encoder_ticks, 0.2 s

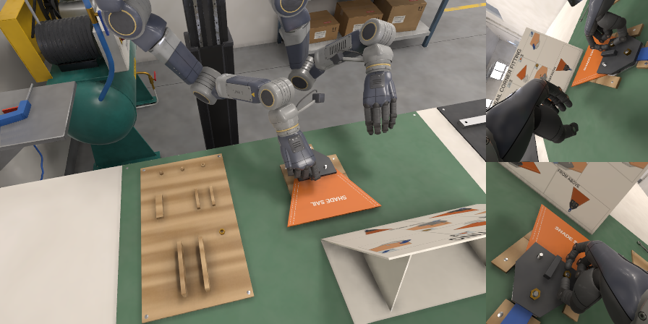R joints -77 39 40 81 -36 -73 29, 449 172 11, 0 14 -99, 99 13 1, 5, tips 18 33 106, 23 62 107, 6 43 67, -10 40 59, -22 40 54. L joints 88 21 -43 120 54 -92 -56, 400 377 96, 33 18 -93, -83 52 -20, 30, tips 15 -24 125, 21 -69 126, 4 -69 125, -12 -70 122, -27 -72 109. Torso joints 625. Base. Camera 909 -79 699, -61 11 -78, 22 98 -3
1170,2488,2504,2966,1634,1215,2381,5,18,33,106,23,62,107,6,43,67,-10,40,59,-22,40,54,3054,2283,1560,3413,2664,1001,1412,30,15,-24,125,21,-69,126,4,-69,125,-12,-70,122,-27,-72,109,625,0,0,2048

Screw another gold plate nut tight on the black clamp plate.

1229,2449,2503,3006,1863,1250,2055,0,19,46,100,20,51,102,6,44,71,-10,41,63,-21,39,57,3054,2283,1561,3411,2663,1002,1411,30,15,-24,125,21,-69,126,4,-69,126,-12,-70,122,-27,-72,109,625,0,0,2048
